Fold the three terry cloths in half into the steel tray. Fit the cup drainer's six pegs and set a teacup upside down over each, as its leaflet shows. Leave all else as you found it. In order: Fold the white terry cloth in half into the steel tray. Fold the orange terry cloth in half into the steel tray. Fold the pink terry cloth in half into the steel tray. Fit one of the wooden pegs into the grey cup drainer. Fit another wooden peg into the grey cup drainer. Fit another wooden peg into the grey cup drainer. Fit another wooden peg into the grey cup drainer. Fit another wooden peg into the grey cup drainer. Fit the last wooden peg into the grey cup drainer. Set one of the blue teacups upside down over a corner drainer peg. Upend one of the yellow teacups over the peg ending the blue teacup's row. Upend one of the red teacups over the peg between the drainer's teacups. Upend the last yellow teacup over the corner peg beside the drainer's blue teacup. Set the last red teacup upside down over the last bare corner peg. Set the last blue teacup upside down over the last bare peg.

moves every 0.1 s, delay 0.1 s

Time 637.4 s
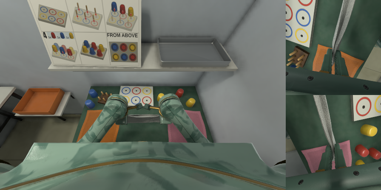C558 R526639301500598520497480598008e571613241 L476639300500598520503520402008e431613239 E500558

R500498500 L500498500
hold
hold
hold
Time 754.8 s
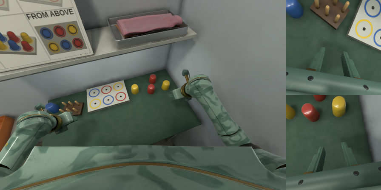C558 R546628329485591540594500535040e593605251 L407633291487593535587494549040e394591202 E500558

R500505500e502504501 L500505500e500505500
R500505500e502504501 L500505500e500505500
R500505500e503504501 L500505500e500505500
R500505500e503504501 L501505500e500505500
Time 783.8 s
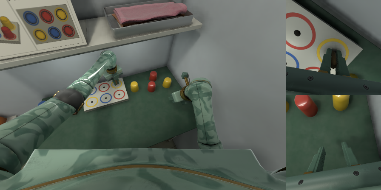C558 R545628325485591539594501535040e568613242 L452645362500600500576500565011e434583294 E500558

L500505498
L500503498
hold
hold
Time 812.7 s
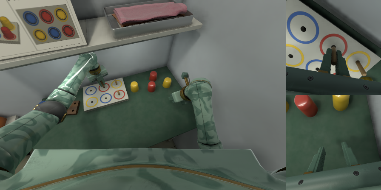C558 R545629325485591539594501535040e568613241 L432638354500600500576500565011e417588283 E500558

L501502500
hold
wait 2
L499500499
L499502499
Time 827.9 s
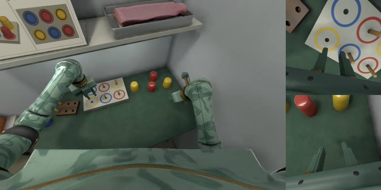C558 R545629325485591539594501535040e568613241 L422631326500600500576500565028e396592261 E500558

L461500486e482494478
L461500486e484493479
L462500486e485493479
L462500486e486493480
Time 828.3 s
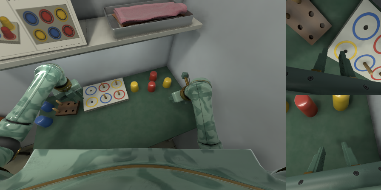C558 R545629325485591539594501535040e568613241 L406631320500600500576500565028e388590251 E500558

L462500486e487493480
L461501485e489493481
L461500485e491494482
L463500486e493495484
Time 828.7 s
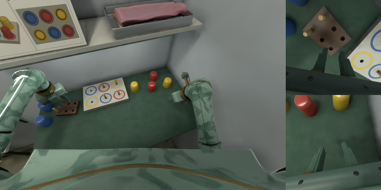C558 R545629325485591539594501535040e568613241 L389631314500600500576500565028e383587242 E500558

L469503488
L475506491
L485509495
L493512497
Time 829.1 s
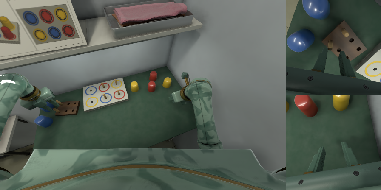C558 R545629325485591539594501535040e568613241 L375632309500600500576500565028e381585237 E500558

L498513499
L500514500
L501514500e509510500
L501514500
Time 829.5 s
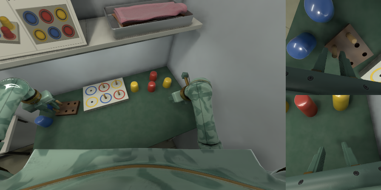C558 R545629325485591539594501535040e568613241 L373638308500600500576500565028e383588237 E500558

L500511500
L500508499
L500504499
hold
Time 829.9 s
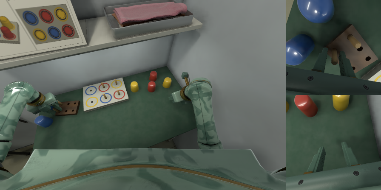C558 R545628325485591539594501535040e568613241 L373643308500600500576500565028e385591237 E500558

hold
L500499500500500500472
hold
hold
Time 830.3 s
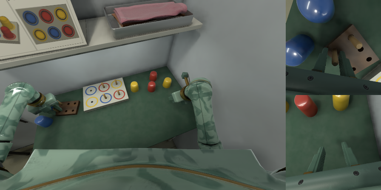C558 R545628325485591539594501535040e568613241 L373643308500600500576500565014e385591237 E500558

hold
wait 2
L500497500
L500493500
L500489500
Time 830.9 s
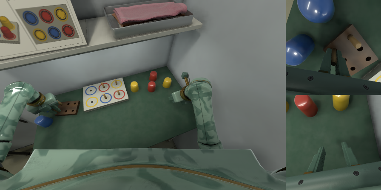C558 R545629325485591539594501535040e568613241 L373642308500600500576500565011e385590237 E500558

L500487500
L500486499
L501486500
L506488506
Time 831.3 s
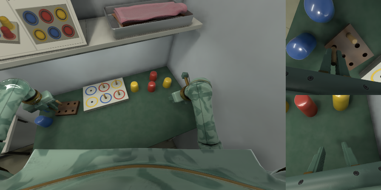C558 R545629325485591539594501535040e568613241 L373637308500600500576500565011e383588236 E500558

L512491512
L519495519
L525498525e511506524
L528499528e515508528
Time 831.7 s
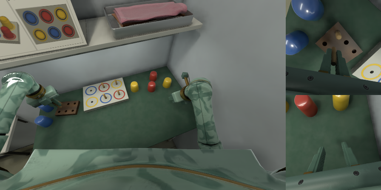C558 R545628325485591539594501535040e568613241 L379634314500600500576500565011e382587241 E500558

L529499528e515507528
L528499528e516506528
L528499528
L528499528
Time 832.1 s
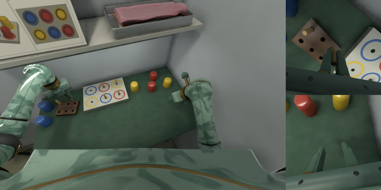C558 R545628325485591539594501535040e568613241 L391634327500600500576500565011e389590254 E500558

L528499528
L528499527
L527500526
L523501523
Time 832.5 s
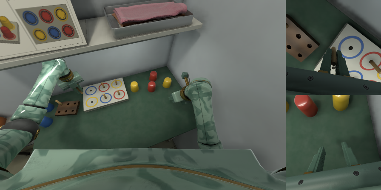C558 R545628325485591539594501535040e568613241 L403634339500600499576500565011e397590267 E500558

L519502519
L512503512
L506503506
hold
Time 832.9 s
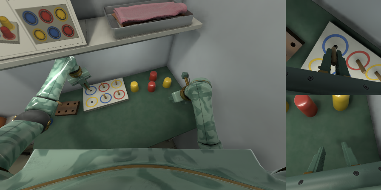C558 R545628325485591539594501535040e568613241 L410635346500600500576500565011e404589275 E500558

hold
L500500499
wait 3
L501501500
L502503500
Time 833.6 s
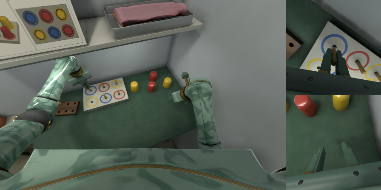C558 R545628325485591539594501535040e568613241 L411636346500600500576500565011e405589275 E500558

L503504500500501501500
L502505500
L501505500
L500504500
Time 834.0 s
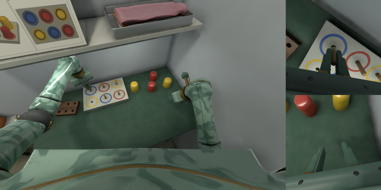C558 R545628325485591539594501535040e568613241 L412638347499600500577501564011e406590275 E500558

hold
hold
hold
L500501499
L500502499
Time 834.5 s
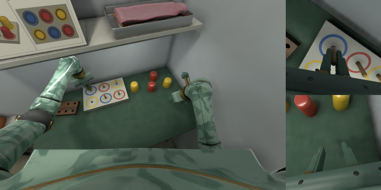C558 R545628325485591539594501535040e568613241 L412639347499600500577501564011e406590275 E500558

L500504499
L501504500
L501504500
L500504500
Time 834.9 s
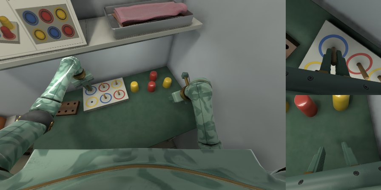C558 R545628325485591539594501535040e568613241 L412641347499600500577501564011e406590275 E500558

L500504500
L500504500
L500504500
L500504499
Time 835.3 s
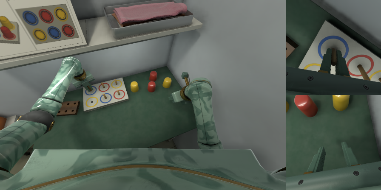C558 R545628325485591539594501535040e568613241 L412643347499600500577501564011e407591275 E500558

L500504499
L500504499
L500505499
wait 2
L500504499
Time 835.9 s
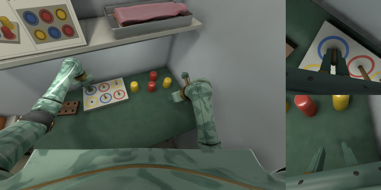C558 R545629325485591539594501535040e568613241 L411643347499600500577500564011e407591275 E500558

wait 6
L500500500
L500500500500500500517
hold
L500500499
hold
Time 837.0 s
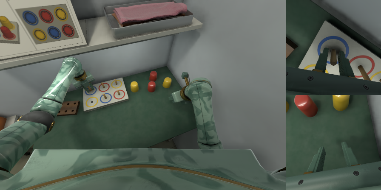C558 R545628325485591539594501535040e568613241 L412643347499600500577500564028e407591275 E500558

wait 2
L500496500
L500493500
L500488500
L500484500
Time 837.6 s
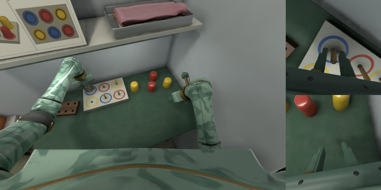C558 R545628325485591539594501535040e568613241 L412642347499600500577500564028e407591275 E500558

L500482499
L499481499
L493484496
L487487491
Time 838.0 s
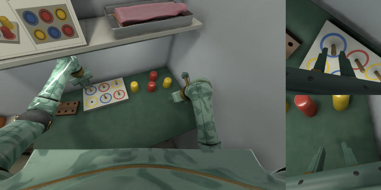C558 R545628325485591539594501535040e568613241 L411634347499600501577500564028e405589275 E500558

L478493485499500499500
L470497481
L466499479
L465500478
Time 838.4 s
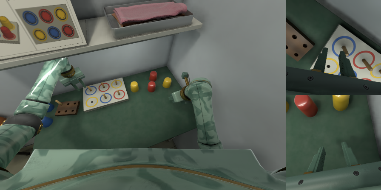C558 R545628325485591539594501535040e568613241 L402631341500600500577500564028e398588270 E500558

L464501477
L464500477e483497477
L465500478500499499500e485497478
L466501478e485496479
